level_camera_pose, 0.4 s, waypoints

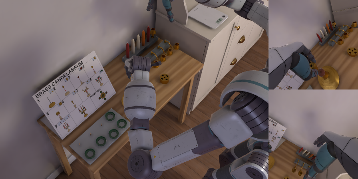R 126 1016 1264, 0 100 0, -75 0 67, 119, tips 21 -14 152, 30 130 154, 6 130 155. L -9 1280 1062, 1 100 -1, 44 -1 -90, 23, tips 22 -37 153, 30 -81 154, 6 -80 154. Base. Camera 1485, 0 79 61, 100 1 0
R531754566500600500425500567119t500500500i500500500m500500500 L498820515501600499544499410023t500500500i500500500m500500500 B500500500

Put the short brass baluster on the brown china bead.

L498832515501600500544499410008t501488497i499507498m500504498
